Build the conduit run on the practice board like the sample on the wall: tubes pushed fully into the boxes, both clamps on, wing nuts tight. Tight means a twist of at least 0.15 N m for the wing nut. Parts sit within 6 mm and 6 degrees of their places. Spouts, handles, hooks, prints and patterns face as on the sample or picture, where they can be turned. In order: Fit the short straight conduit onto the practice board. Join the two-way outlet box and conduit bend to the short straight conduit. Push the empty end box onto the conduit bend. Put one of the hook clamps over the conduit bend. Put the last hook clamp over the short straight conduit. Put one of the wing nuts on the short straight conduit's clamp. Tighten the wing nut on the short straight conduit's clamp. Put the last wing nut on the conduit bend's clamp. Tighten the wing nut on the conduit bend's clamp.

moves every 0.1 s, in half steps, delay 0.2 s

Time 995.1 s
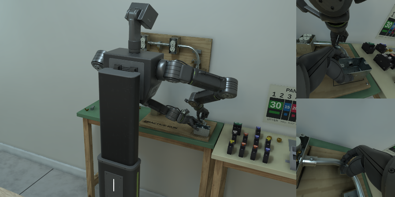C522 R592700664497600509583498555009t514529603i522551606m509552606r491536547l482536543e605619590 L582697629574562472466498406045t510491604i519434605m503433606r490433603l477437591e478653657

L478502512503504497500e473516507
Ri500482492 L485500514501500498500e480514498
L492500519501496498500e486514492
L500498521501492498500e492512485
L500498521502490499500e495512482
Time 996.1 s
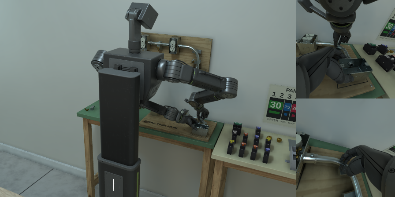C522 R592700664497599509584498555009t517530603i527552606m510553606r491536547l482536543e605619590 L580698632575561472466499406044t509492604i519435605m504434606r490433603l477438591e473657656

hold
L497498510502498499500t507453483
L496498505502500501500l501501500e499504498
L496498501502504501500e495506496
L495498494502506501500e493508494
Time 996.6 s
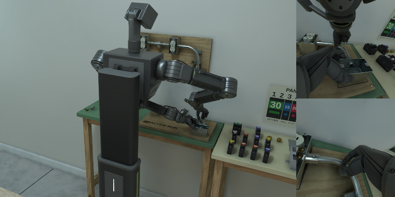C522 R591700665496599510583498556010t514531603i516554606m507553606r491536547l482536543e605619591 L580698632574561472466498406044t508492604i519436605m504435606r490433603l476435592e473657655

L495498494502506501500e493506494
R495500494500500500500 L497496495502504501500e497504495
R495500494
Rt503528485i501479491 Ll500501499
L498498499
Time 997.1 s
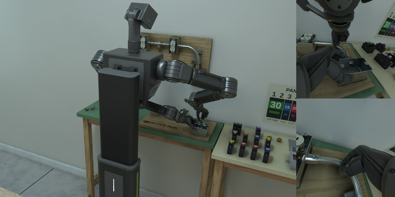C522 R591700665496599509583498556010t513530603i516552606m507552606r491536547l482536543e605619590 L579698631573561469462498408044t509492604i519435605m503434606r490433603l477435592e471659655

Ll501502499
Rt502522490i501483493m498487494 Lt504463490i499513497m500511497r500506499l501501500
Rt500508497i501495498m499495498 Lt501487499i500504499m500504499r500502500
Rt500499500i500501500m500501500 Lt500501500i500499500m500499500r500499500l500499500
Rt500499500i499501500 Lt500501500i500499500m500499500r500499500l500498500
Rt500498500i499501500m501501500 Lt500501500i500498500m500498500r500498500l500497500
Rt500498500i499502500m501502500 Lt500501500i500497500m500497500r500497500l500496500
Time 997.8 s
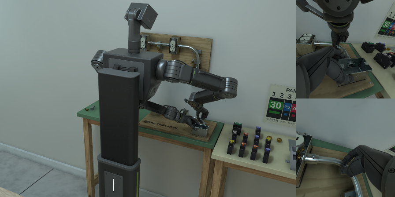C522 R591700664496599510583498556013t513528604i517554606m507554606r491536547l482536543e605619590 L580698631572561469462498408048t509494604i519434605m503433606r489433603l476436591e471659655

Rt500494500i499505499m500505499r500499501l500499501 Lt501504499i500494500m500495500r500494500l500493500
Rt500492500i501505499m499505499l501498502 Lt503507499i500490500m500490499r500490500l501491500
Rt500493501i502504500r500498505l501497504 Lt503506500i499490500r500490500l501491500
Ri502502500r500499504l501499504 Lt502502501i499495500r500495499
Ri502500500l500499503 Lt501499501r500499499
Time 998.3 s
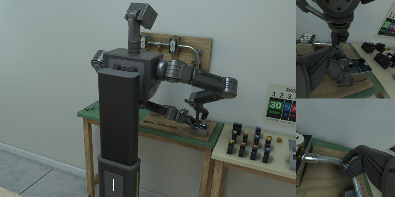C522 R591701664496599509583498556026t513521604i517559605m506559605r492535549l482534544e605619590 L580698631573561469462498408065t511501603i518424605m503424605r489423603l477425591e471659655

Rm499500500r500500502l500499502 Lt501498501l500498499
Ri501500500l500500501
Ri501500500r500500502l500500501 Lt501499500m500501500
Rl501500501 Lt500499500
Rr500500502l500500501 Ll500501501
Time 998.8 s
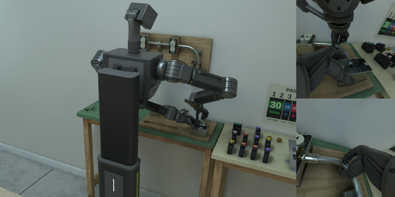C522 R591701664496599509583498556028t512519605i519560605m505560605r492534553l482533548e605619590 L579698631573561469462498408065t513500604i518422605m503422605r489422602l477421590e471659655

Rl500500501
Rr500500502l500500501 Ll500500501
Rr500500501 Ll500499500
R498494499t500497500i500503500m500503500 L496492499
R498484499 L496482499e496502499
R498474499 L493464502e489506501
R496468499 L488444507e484504510
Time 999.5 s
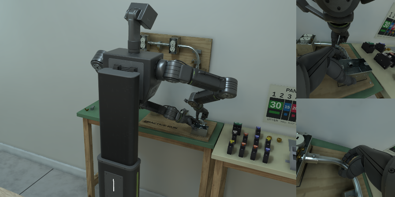C522 R591700664496599509583498556029t512518605i520560605m505560605r492534555l482532550e605619590 L579697631573561469462498408064t513499604i518422605m503423605r489422602l477421590e471659655

R496464499 L474428517502502501500
R496464499 L455424530
R496460501 L437432542504502501500
R494456500500498500500 L424444552e437490565
R480456502496490499500 L416456556504502499500e428486566
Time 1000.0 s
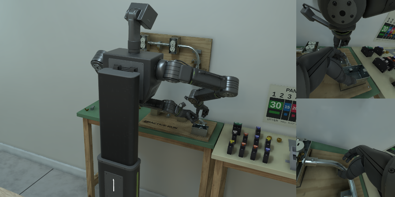C522 R591694664496599510583498556034t512516605i520562605m505563605r492534555l482532550e606616588 L575686634572562469461499408064t513499604i518422605m503423605r489422602l477421590e465659661

R458460508495476496500 L413468560504502499500e420482564
R436468512492464493500 L411476561506502500500e416480558
R420480516492456491500 L410482563e411478555
R414488516492452491500 L410484563504502501500e408474550
R411494517492450491500 L410484563504502501500e405470547
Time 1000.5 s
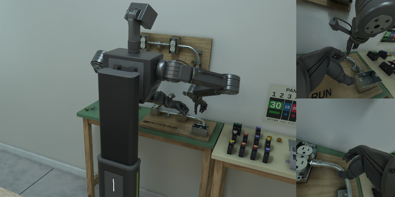C522 R586687665497600507577498564034t512516605i520562605m505563605r492534555l482532550e607613588 L560678645571563470460501408064t513499604i518422605m503423605r489422602l477421590e453656671

R411496517492450491500 L410486563506502502500e402466542
R412496515493452489500 L408486562e401460537
R412496515493452489500 L408486562506502502500e398456532
R412496515495452490500 L409486560e398452526
R412496515495450488500 L410486563504502501500e398448520
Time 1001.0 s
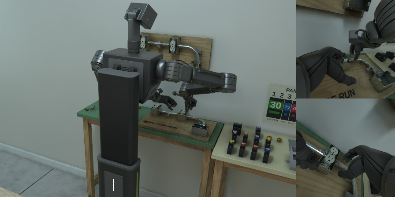C522 R569686669502600501551498586034t512516605i520562605m505563605r492534555l482532550e605615597 L542675658571565471459504409064t513499604i518422605m503423605r489422602l477421590e433651680

R412496515497450489500 L410486563504502501500e397442515
R412496515497450489500e477498562 L410486563506502502500e400438507
R412496513497452489500e475498563 L411486561e401436502
R414496514500452487500e470498564 L411486561504502501500e404434494
R414496514500452487500 L411486561504502499500e407432489
